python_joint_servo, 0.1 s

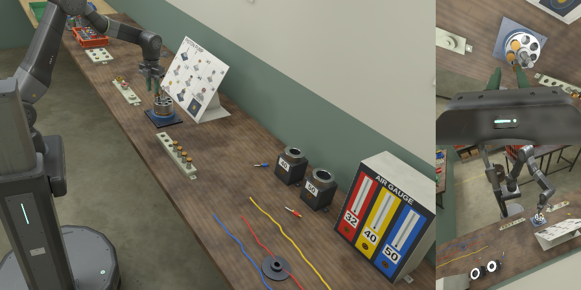R joints 62 44 71 0 64 -9, 269 -535 144, 0 -1 -100, -79 -61 1, 32. Torso joints 493. Base. Camera -1176 -236 911, 74 -33 -58, -35 -93 8
arm.servo_j([1.082, 0.771, 1.242, -0.008, 1.119, -0.163])
arm.gripper.move(0.032)
torso.move(0.493)
base.move(0.000, 0.000, 0.000)

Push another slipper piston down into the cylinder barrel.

arm.servo_j([1.084, 0.799, 1.256, -0.003, 1.083, -0.166])
